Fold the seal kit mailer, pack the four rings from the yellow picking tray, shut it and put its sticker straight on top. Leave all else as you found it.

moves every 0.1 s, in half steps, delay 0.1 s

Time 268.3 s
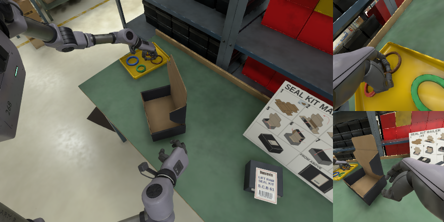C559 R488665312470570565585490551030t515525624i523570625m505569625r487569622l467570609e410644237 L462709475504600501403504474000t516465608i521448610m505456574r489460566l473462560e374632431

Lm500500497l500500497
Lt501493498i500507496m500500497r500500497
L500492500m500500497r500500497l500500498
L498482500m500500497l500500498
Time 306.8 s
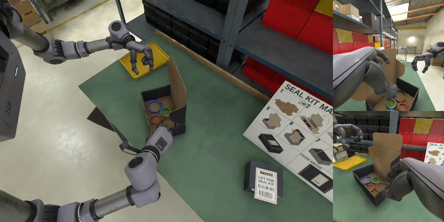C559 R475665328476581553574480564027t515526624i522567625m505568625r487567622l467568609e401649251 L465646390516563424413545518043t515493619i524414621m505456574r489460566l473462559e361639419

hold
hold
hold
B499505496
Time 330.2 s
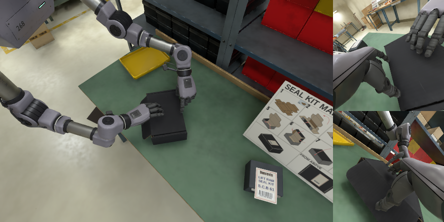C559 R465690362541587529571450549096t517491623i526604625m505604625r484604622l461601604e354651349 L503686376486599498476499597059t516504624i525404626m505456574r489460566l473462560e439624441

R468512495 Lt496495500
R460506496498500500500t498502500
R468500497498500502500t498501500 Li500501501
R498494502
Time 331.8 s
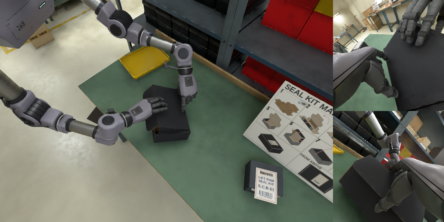C559 R474678363549580535566440545096t516490623i526604625m505604625r484604622l461601604e359650349 L504684376488599496477501597058t512503624i525403625m505456574r489460566l473462560e439624441

Rt498504500 L485524503
Rt498503500 Lt508496501
R502496502
hold
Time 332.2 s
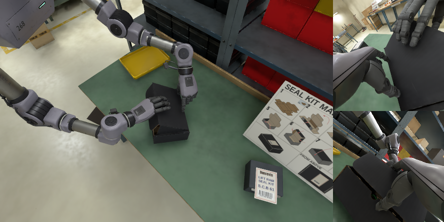C559 R475677363550579535565439545096t516491623i526604625m505604625r484604622l461601604e360650349 L504684376487599497477500597058t516504624i525404626m505456574r489460566l473462560e440623441

hold
Rt497504501
Lt505496501
Li500504500
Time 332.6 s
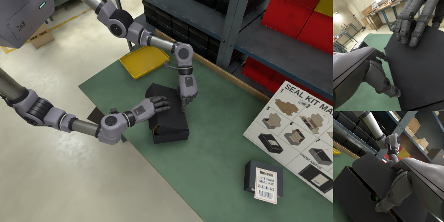C559 R475677363550579535565439545096t515488622i526604625m505604625r484604622l461601604e360650349 L504684376487599497477500597058t517504625i525404626m505456574r489460566l473462560e440623441

hold
Lt504495501
Rt498506501
Lt503495500
hold
Lt502495500
Lt502494501
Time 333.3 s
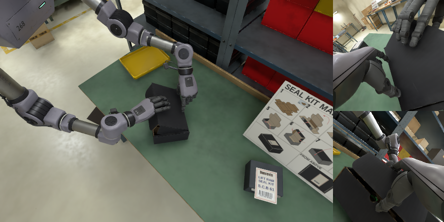C559 R475677363550579535565439545096t515490623i526604625m505604625r484604622l461601604e360650349 L504684376487599497477500597059t517504624i525404626m505456574r489460566l473462560e440623441

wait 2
Lt502494501
Rt498505501 Lt501494501
hold
Lt501493502
Lt501493502
hold
Lt501494501
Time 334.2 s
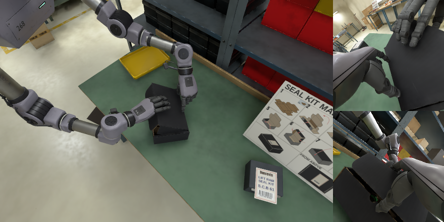C559 R475677363550579535565439545096t515489622i526604625m505604625r484604622l461601604e360650349 L504684376487599497476500597058t515503625i525404626m505456574r489460566l473462560e440623441

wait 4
Rt499506501
hold
Lt503496500
hold
Rt499505502
hold
hold
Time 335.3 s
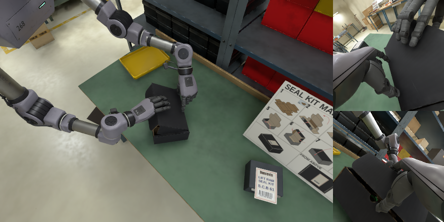C559 R475677363550579535565439545096t515489622i526604625m505604625r484604622l461601604e360650349 L504684376487599497476500597058t515503624i525404625m505456574r489460566l473462560e439624441

Rt499506501
Lt503496501
hold
Rt499505501
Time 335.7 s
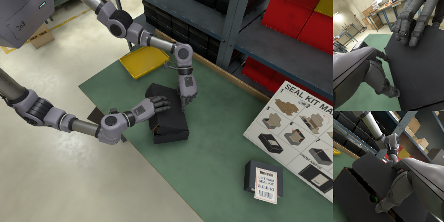C559 R475677363550579535565439545096t515490623i526604625m505604625r484604622l461601604e360650349 L504684376487599496476500597058t515503624i525404626m505456574r489460566l473462560e439624441

hold
hold
hold
Li500503501
hold
hold
hold
Lt504497501
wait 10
Lt504498500
hold
Li500502500
hold
hold
hold
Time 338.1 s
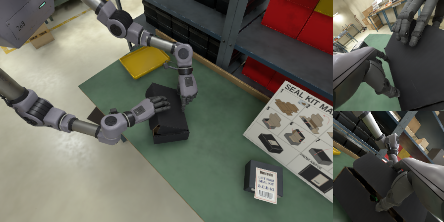C559 R475677363550579535565439545096t515490623i526604625m505604625r484604622l461601604e360650349 L504684376487599497477500597058t515503624i525404626m505456574r489460566l473462560e440624441

Lt504498501
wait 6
Li500502501
hold
hold
hold
hold
R503500503497498503500t499507502i500497500m500498500r500499500 L481522504
R505502503494498509500t500505502i499493501m500495500r500496500l501498501 L479522504t505498501i500501500
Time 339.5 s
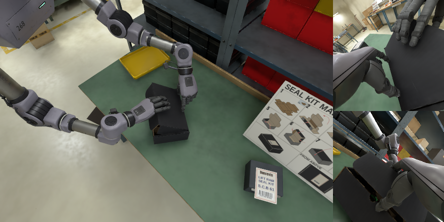C559 R475677363549580535566440546096t515490623i526603625m505604625r484604622l461601604e360650348 L504684376488599496476501597057t515503625i525404626m505456574r489460566l473462560e439624441

R505502505492498509500m500495500 L479522502
R503504505492498509500t499506502m500495500r500496500 Lt505499500
R502506502492500510500t500513503i500496501m500499500r500494500l501497501
R502506502491500512500t500526504i499488502m500496501l501495503
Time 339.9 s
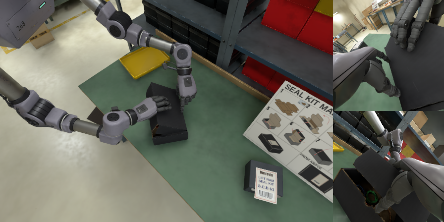C559 R476678363543585531569447549096t515488623i525600625m505599625r485599622l461599605e362650348 L503685376487599497477500597058t516503625i525404626m505456574r489460566l473462560e438625441

R499508504491498512500t501540503i498479503m500493501 Lt503499500
R497510503491498512500t501538501i498474502m500492500
R496514501491500514500t500531498i498471501m500492499r500498500l500498501
R496514501488500516500t499519497r500497500l501497501
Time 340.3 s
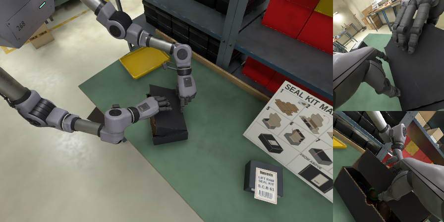C559 R476680363535590526574457552053t517520627i524585627m505591625r485595622l462594607e365650347 L502685376487599497477500597058t517503624i525404626m505456574r489460566l473462560e438625441

R496510499486500517500t500520494i498474495m500487499r501494500l501495502 Lt501498501i500502500
R496512499486500519500t500518493i499479496m500483499r501492500l502493502
R495510497489500514500t499509496i499484497m500486499r501490500l502491501
Rt498503498i499487498m500495500r501489500l502490500 Lt500498500
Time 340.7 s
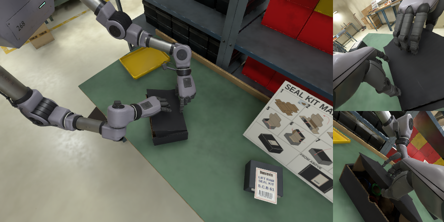C559 R475681363526595519577467555039t517526624i524581626m505579625r486586622l464586610e367649347 L502685376487599498477499597057t517502625i525404626m505456574r489460566l473462560e438625441

Rt499499500i499490499m500497500r501489500l502490500 Li500502500
Rt499499500i499491499r501489500l502490500 Lt499499500
Rt499500499i499492499m500498500 Lt498499500
R497506497t498501499i499493499
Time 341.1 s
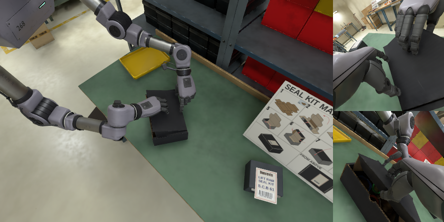C559 R475682363526595518578468555046t517519625i524581626m505579625r487574622l466574610e367649347 L502686376487599498476499597057t517502625i525404625m505456574r489460566l473462560e438625441

Rm500498500 Lt498499500
Rt498502500 Lt498499500
Ri499494500 Lt497499500i500502501
Rt498502500m500499500
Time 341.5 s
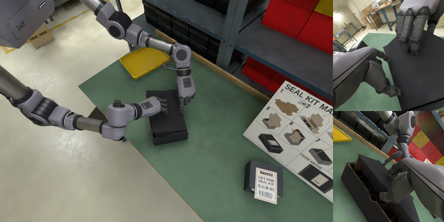C559 R475682363525595518578470555050t517515625i524581625m505579625r487572622l467572609e367649347 L502686376487599497476499597057t517502624i525404625m505456574r489460566l473462560e438625441

Ri500495500 Lt497499500
hold
hold
hold
R497502497497498503500t499502500i500497500m500499500
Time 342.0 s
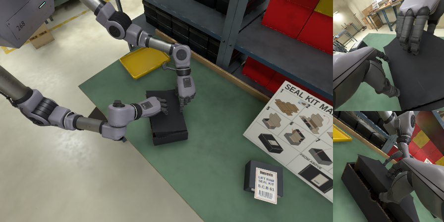C559 R475682363524595518578470555051t517514625i524581626m505580625r487572622l467572609e367649347 L502686376487599497476500597057t515502624i525404626m505456574r489460566l473462560e438625441

R495502497t500501500i500499500m500499500
R493502496495498503500t500499500i500501500m500501500r500501500l500501500
R493502496495498505500
R495502497497498505500t499500500r500502500l500502500
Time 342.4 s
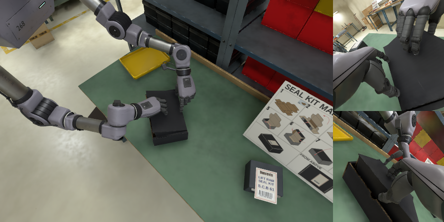C559 R474682363522596516578473556058t518510625i524584626m505583625r487572622l467573610e368649347 L502686376487599497476500597057t515502624i525404626m505456574r489460566l473462560e438625441

R494502499497498503500i500499500m500499500r500502500l500502500 Li500501500
R494502499497498503500t498498500i500503500m500503500r500505500l499505500
R492502498497498503500t497494500i501507500m500507500r499511500l498511500 Lt499498501
R494502499497498503500t496490499i501511500m500512500r499515500l497516499
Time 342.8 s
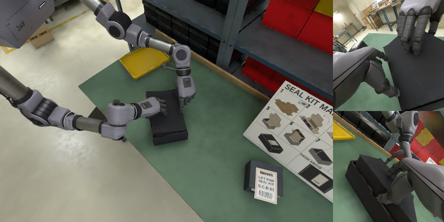C559 R473682362520597514578476557065t518507625i524587626m505586625r486578622l465578610e368649347 L502686376487599497476500597057t515503624i525404626m505456574r489460566l473462560e438625441

R494502499497498503500t496490499i501512499m500509500r499516500l497514498
R496500499497498503500t499495499i501508499m500504500
R494500501497498505500t500499500i500500499 Lt499499500
R489502502491500512500t501502500i500496500
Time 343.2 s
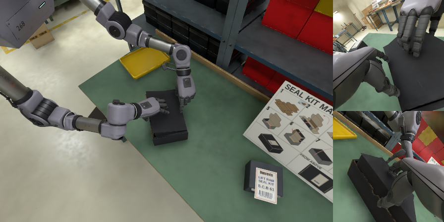C559 R472682362517598513578479559083t515499624i525598625m505594625r485593622l463590609e368649346 L502686376487599497476499597057t515502625i525405626m505456574r489460566l473462560e438625441

R487506501485500521500i500495501
R487512501482500525500t500501500m500499500 Lt499500499
R488516499480500524500
R488518499483500523500m500498500
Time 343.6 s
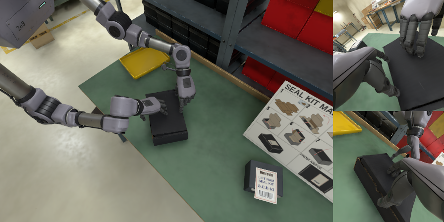C559 R469684361500600500580500560079t515500624i525594626m505595625r485594622l463590609e373648349 L502686376486599497476499597057t514502624i525404626m505456574r489460566l473462560e438625441

R492516500488500520500m500497500 Li500501500
R496510501494500511500 Lt500501500i500501500
Rm500497501 Li500499500
hold
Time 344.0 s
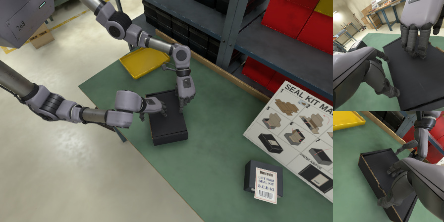C559 R468685361493600495580509560078t515500624i525593626m505594625r485594622l463590609e376647351 L502686376487599498476499597058t515503624i525404626m505456574r489460566l473462560e438625441

Li500499500
Lt500501500
Rm500497501
R494506501t500503500m500496501r500499500l500498501 L497502503t500498500i500502500
R494488501t500506501i500496500m500494501r500496500l501495501 L500476500500496500500t500495500i499505500
R494466501t500509500i499493499m500490500r501492500l502492501 L505446497498494500500t500495500
R502450498t500511500i499490500m500490500r501490500l502491500 L507430495498496500500t500495499i499505500
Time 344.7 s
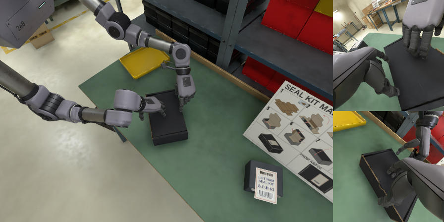C559 R467682361492600494579510560069t515505625i524589626m505588625r485590622l464585610e376647351 L502681376487599497474499597051t515499624i525408626m505456574r489460566l473462560e437626441

R502450492t500510500i499490500m500489500r501489500l502490500 L504424499t500495496i499505497
R484460462504500493500t500510500i499489500m500489500r501489500l502490500 L500414500t501496497i500504498
R465470427506502483500t500510500i499489500m500489500r501489500l502491500 L498402500500500502500t501486498i499513500m500500498r500500499l500500498
R457476407509504479500t500509500i499489500m500495500r501493500l501497500 L499396496t500500499i500500498m500500501r500500501l500500499
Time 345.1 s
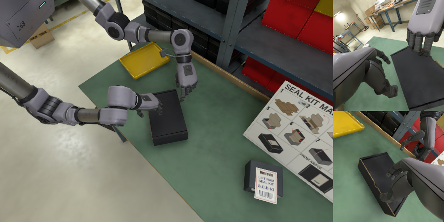C559 R464673353498600496580504559043t515518625i523576625m505575625r487576622l467573610e372647342 L502662376487599496473500596041t515492621i524415624m505456574r489460566l473462560e437626440

R457478405509504479500t500503500i500495500m500495500r500495500l500498500 L500392498i500499498m500500501r500500501
R458478409509504479500t500503500i500496500m500497500r500496500 L502396500m500500501r500500501l500500501
R456478409509504477500t500503499i500497499m500498499 L502400500
R457478407509502477500t501513497i499492498m500496499 L500440500
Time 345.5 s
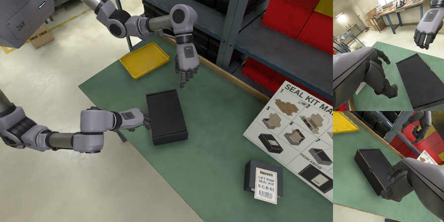C559 R455668334514599502581487557032t515523624i522569625m505570625r487570622l467571610e354642317 L503639376487599496473500596043t515493621i524414622m505456575r489460567l473462559e441620438

R457478407509502479500t500501500i500499500m500499500
R457480407510504480500t500506499i500498500m500498500
R458480407509504477500t499495501i500504501m500501500
R458480407509504477500 L500500500
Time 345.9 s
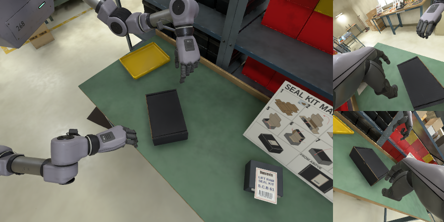C559 R447663317528596508579472555024t515528623i522566625m505568625r487570622l467571610e340631302 L502636376486599496473500596044t515494621i524414622m505456574r489460567l473462560e442619438

R457480407509504477500m500501500
R459480405509504477500m500501501
R457480403507506479500
R457480403507506479500
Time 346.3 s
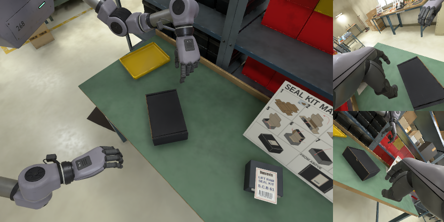C559 R438657295545588515574454550029t515525624i522569625m505570625r487570622l467571610e324611288 L502636376486599496473500596044t515494621i524414622m505456574r489460567l473462560e442619438

R457482403509506479500
R459482405509506479500
R459482405507506477500
R459482405507506479500
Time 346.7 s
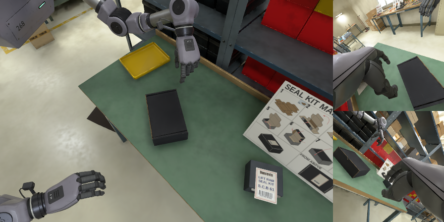C559 R430652277557580519568442545030t515525624i522569625m505570626r487570622l467571610e320598283 L502636376486599496473500596044t515494621i524414622m505456574r489460567l473462560e442619438

R457480403507506479500
R457480403507504479500
R458480407507504479500
R458480407509504477500
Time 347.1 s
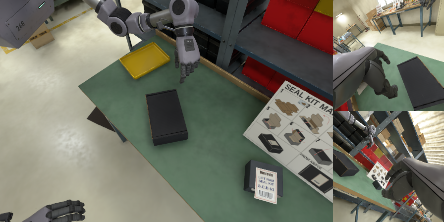C559 R420646255571567521557427539030t515525624i522569625m505570626r487570622l467571610e323601283 L502636376486599496473500596044t515494621i524414622m505456574r489460567l473462560e442619438

R462482412509504479500
R476492448506504489500
R492500482
hold
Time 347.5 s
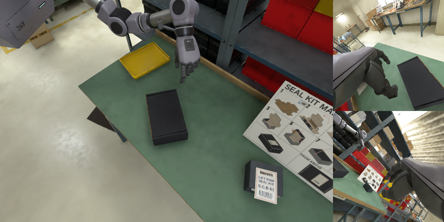C559 R415644243578559523550421534030t515525624i522569625m505570626r487570622l467571610e330609285 L502636376486599496473500596044t515494621i524414622m505456574r489460567l473462560e442619438

hold
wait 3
R500500498
hold
hold
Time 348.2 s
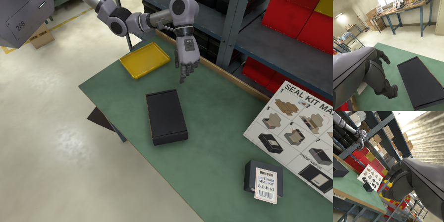C559 R415644243578559522551421534030t515525624i522569625m505570626r487570622l467571610e331609285 L502636376486599496473500596044t515494621i524414622m505456574r489460567l473462560e442619438

hold
B502498503
B506492511
B513484523
B521476536
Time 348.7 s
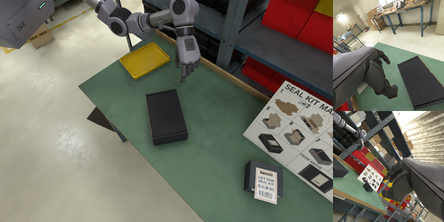C559 R420644242577559524550421535030t515525624i522569625m505570626r487570622l467571610e337609280 L504637377486599496471500596044t515494621i524414622m505456574r489460567l473462560e443619437

B528469547
B534462556
B538458563
B542455570
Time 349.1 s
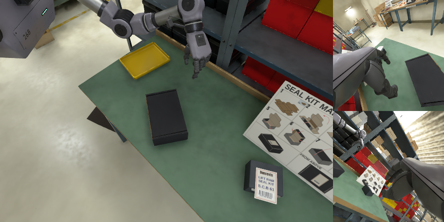C559 R454644236573559535544421542030t515525624i522569625m505570626r487570622l467571610e369609261 L517636382487599494457500590044t515494621i524414622m505456574r489460567l473462560e448619433

B545452574
B545452574
B545452574
B543454572
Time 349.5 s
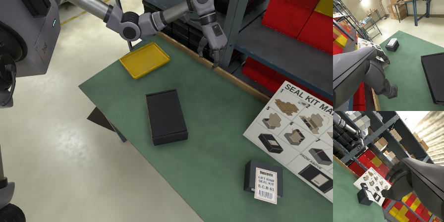C559 R506644238563559551533421551030t515525624i522569625m505570626r487570622l467571610e418609242 L534637394489599491438500579044t515494621i524414622m505456574r489460567l473462560e456619428

B539458565
B535462559
B531466552
B524473541
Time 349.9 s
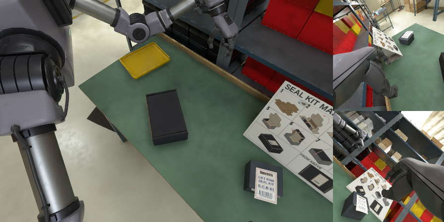C559 R549644249552559562523421557030t515525624i522569625m505570626r487570622l467571610e459609236 L547636408491599489424500565044t515494621i524414622m505456574r489460567l473462560e463619425

R496502499 B517480530
B510488518
hold
hold
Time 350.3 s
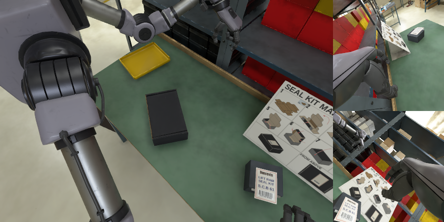C559 R567644255547559566518421558030t515525624i522569625m505570626r487570622l467571610e474609236 L552636414492599489419500559044t515494621i524414622m505456574r489460567l473462560e466619425

hold
hold
hold
hold
